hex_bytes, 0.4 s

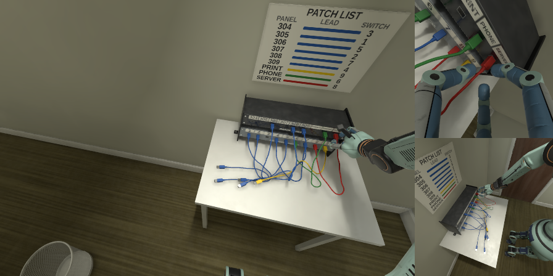R 534 570 438, 16 67 72, 94 -33 9, 26, tips 0 -21 147, 17 10 147, -19 11 147. Base. Camera 758, 0 79 62, 100 0 0

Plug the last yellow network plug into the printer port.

7935A65BCB4B954482D2780080C7FF8008008008197ED805800800800
